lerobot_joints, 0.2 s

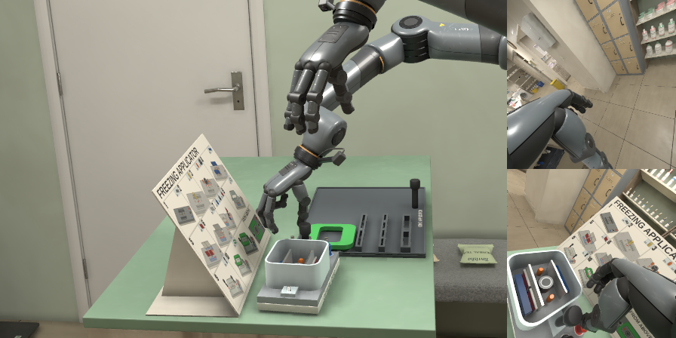R joints 85 53 -97 79 -104 37 -139, 660 -109 119, 0 0 -100, 97 24 0, 45, tips 12 13 123, 26 75 125, 6 75 124, -13 40 66. L joints 101 82 -72 83 -106 97 -117, 602 336 462, 0 0 -100, -71 -70 0, 96, tips 17 13 122, 29 -106 123, 6 -107 125, -18 -107 121. Torso joints 759. Camera 680 1518 748, 2 -96 -29, -100 -1 -7
{"right_j1.pos": 84.8, "right_j2.pos": 53.5, "right_j3.pos": -96.5, "right_j4.pos": 78.8, "right_j5.pos": -104.1, "right_j6.pos": 36.9, "right_j7.pos": -138.8, "right_grip.pos": 47, "right_thumb_x.pos": 11.8, "right_thumb_y.pos": 13.3, "right_thumb_z.pos": 123.4, "right_index_x.pos": 26.1, "right_index_y.pos": 74.8, "right_index_z.pos": 124.6, "right_middle_x.pos": 5.6, "right_middle_y.pos": 75.2, "right_middle_z.pos": 124.4, "right_ring_x.pos": -13.1, "right_ring_y.pos": 39.9, "right_ring_z.pos": 66.3, "left_j1.pos": 100.9, "left_j2.pos": 81.8, "left_j3.pos": -71.7, "left_j4.pos": 83.0, "left_j5.pos": -106.1, "left_j6.pos": 96.9, "left_j7.pos": -117.2, "left_grip.pos": 100, "left_thumb_x.pos": 16.9, "left_thumb_y.pos": 12.6, "left_thumb_z.pos": 122.0, "left_index_x.pos": 29.1, "left_index_y.pos": -106.0, "left_index_z.pos": 123.5, "left_middle_x.pos": 5.6, "left_middle_y.pos": -106.9, "left_middle_z.pos": 124.6, "left_ring_x.pos": -18.0, "left_ring_y.pos": -107.0, "left_ring_z.pos": 121.0, "t1.pos": 758.7}

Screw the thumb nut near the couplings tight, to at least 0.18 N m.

{"right_j1.pos": 84.9, "right_j2.pos": 54.3, "right_j3.pos": -96.8, "right_j4.pos": 80.4, "right_j5.pos": -105.1, "right_j6.pos": 36.9, "right_j7.pos": -137.6, "right_grip.pos": 51, "right_thumb_x.pos": 15.4, "right_thumb_y.pos": 9.6, "right_thumb_z.pos": 123.9, "right_index_x.pos": 26.1, "right_index_y.pos": 74.6, "right_index_z.pos": 124.5, "right_middle_x.pos": 5.6, "right_middle_y.pos": 75.7, "right_middle_z.pos": 124.5, "right_ring_x.pos": -13.1, "right_ring_y.pos": 39.9, "right_ring_z.pos": 66.4, "left_j1.pos": 100.9, "left_j2.pos": 81.9, "left_j3.pos": -71.6, "left_j4.pos": 83.0, "left_j5.pos": -106.1, "left_j6.pos": 96.9, "left_j7.pos": -117.3, "left_grip.pos": 100, "left_thumb_x.pos": 16.8, "left_thumb_y.pos": 12.6, "left_thumb_z.pos": 122.0, "left_index_x.pos": 29.1, "left_index_y.pos": -106.0, "left_index_z.pos": 123.5, "left_middle_x.pos": 5.6, "left_middle_y.pos": -106.9, "left_middle_z.pos": 124.6, "left_ring_x.pos": -18.0, "left_ring_y.pos": -107.0, "left_ring_z.pos": 121.0, "t1.pos": 758.8}
